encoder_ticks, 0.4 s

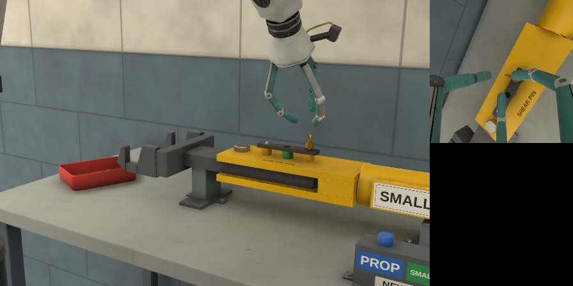R joints 107 49 -123 104 -116 52 70, 628 -226 226, 54 -2 -84, -84 4 -54, 36, tips 0 -24 200, 21 12 200, -21 12 199. Torso joints 482. Base. Camera -342 -616 420, 82 52 -24, 53 -85 1
3271,2606,647,3233,723,2643,2847,36,0,-24,200,21,12,200,-21,12,199,482,0,0,2048

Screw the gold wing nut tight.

3271,2607,648,3248,691,2646,2871,36,0,-25,200,21,12,199,-21,12,199,482,0,0,2048
